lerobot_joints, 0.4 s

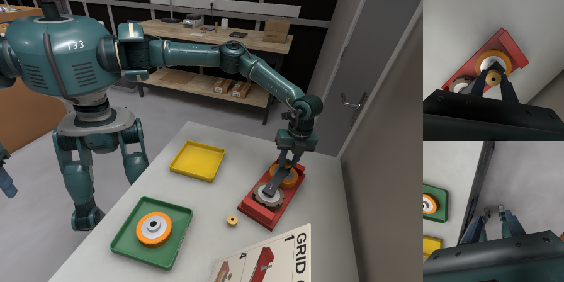R joints 115 26 -113 98 -69 77 -114, 453 -88 206, 0 -1 -100, 0 -100 1, 51. L joints 99 76 -116 55 -79 78 140, 404 659 97, -1 1 -100, 30 95 0, 30. Torso joints 435. Base. Camera 837 263 583, -76 22 -61, 25 97 4
{"right_j1.pos": 115.2, "right_j2.pos": 25.5, "right_j3.pos": -112.5, "right_j4.pos": 98.0, "right_j5.pos": -68.9, "right_j6.pos": 77.0, "right_j7.pos": -114.5, "right_grip.pos": 46, "left_j1.pos": 99.1, "left_j2.pos": 76.0, "left_j3.pos": -115.8, "left_j4.pos": 55.0, "left_j5.pos": -78.8, "left_j6.pos": 77.9, "left_j7.pos": 139.7, "left_grip.pos": 28, "t1.pos": 435.5, "forward.pos": 0.0, "left.pos": 0.0, "turn_left.pos": 0.0}

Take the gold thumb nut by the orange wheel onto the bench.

{"right_j1.pos": 115.2, "right_j2.pos": 25.6, "right_j3.pos": -112.5, "right_j4.pos": 98.1, "right_j5.pos": -68.9, "right_j6.pos": 77.0, "right_j7.pos": -114.5, "right_grip.pos": 46, "left_j1.pos": 100.4, "left_j2.pos": 76.4, "left_j3.pos": -115.4, "left_j4.pos": 55.5, "left_j5.pos": -79.7, "left_j6.pos": 79.2, "left_j7.pos": 139.8, "left_grip.pos": 0, "t1.pos": 435.5, "forward.pos": 0.0, "left.pos": -0.1, "turn_left.pos": 0.0}
